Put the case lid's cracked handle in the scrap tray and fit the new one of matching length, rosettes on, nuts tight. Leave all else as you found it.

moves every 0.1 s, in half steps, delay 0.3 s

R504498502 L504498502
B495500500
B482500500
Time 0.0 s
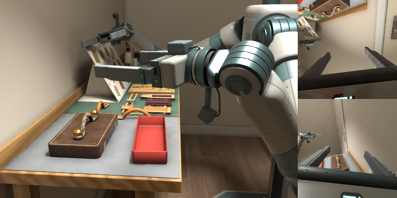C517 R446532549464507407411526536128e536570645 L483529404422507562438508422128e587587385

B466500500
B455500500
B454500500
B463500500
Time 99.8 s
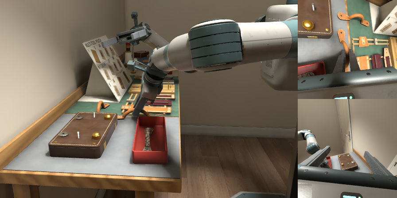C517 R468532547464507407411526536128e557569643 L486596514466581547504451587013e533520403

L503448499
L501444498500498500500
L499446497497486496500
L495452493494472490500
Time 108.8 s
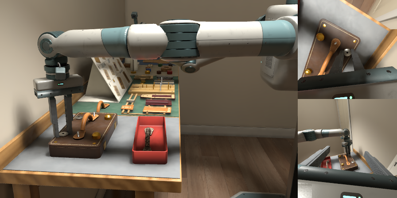C517 R468532547464507407411526536128e557569643 L434593453500600500414500450028e518520434

L549450481
L572464473
L572486473
L560504478
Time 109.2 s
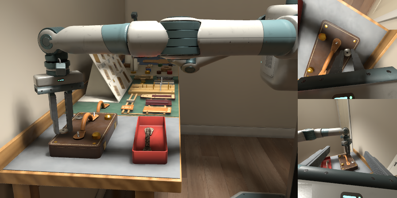C517 R467532547464507407411526536128e557569643 L435587452500600500414500450028e519516429

L536508488
hold
L509502500501500498500
hold
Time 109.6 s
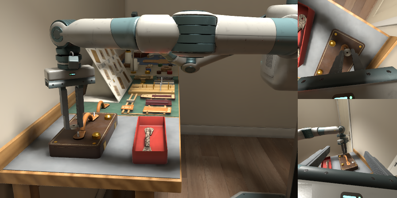C517 R468532546464507407411526536128e557569643 L445585448499600500414499450028e525515416

L504498500
hold
hold
L502500501
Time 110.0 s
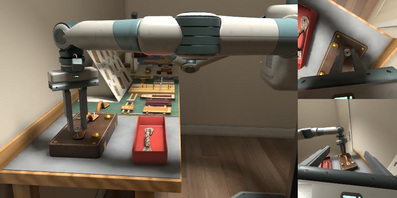C517 R468532547464507407411526536128e557569643 L446586448500600500414500450028e526516416

L504502502
L504508502
L504512502
L502518501
L502520501
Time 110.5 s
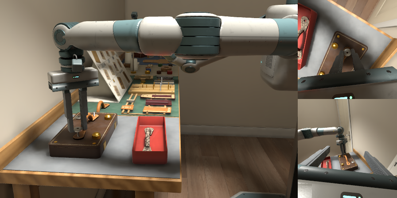C517 R468532547464507407411526536128e557569643 L446587448500600500414501450028e526516416

L502518501
L502514501
L502508501
hold
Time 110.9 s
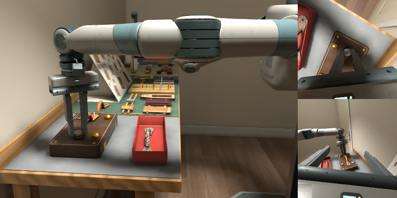C517 R468532547464507407411526536128e557569643 L446590448501600500414501450028e525517416

hold
hold
hold
L504498500499500502510
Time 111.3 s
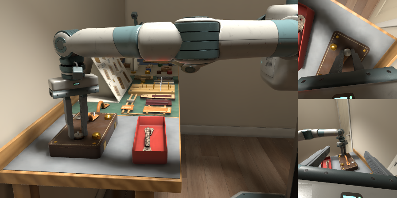C517 R468532547464507407411526536128e557569643 L446591448500600500414500450028e525518416

hold
hold
hold
L502490501
L502478501
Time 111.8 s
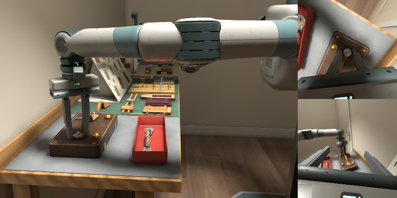C517 R468532547464507407411526536128e557569643 L446591448500600500414500450038e526518415

L502458505500478500500
L499436515500442500500
L495428538500406500500
L488432571500382500500
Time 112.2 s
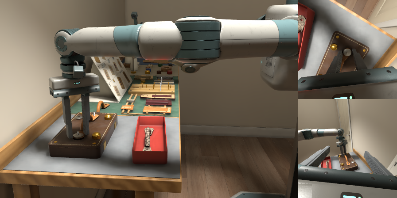C517 R467532547464507407411526536128e557569643 L446590448500600500414500450038e526518415

L481450601500372500500e464468585
L476468622500368500500e459478603
L475486632500368500500
L474496634500368500500
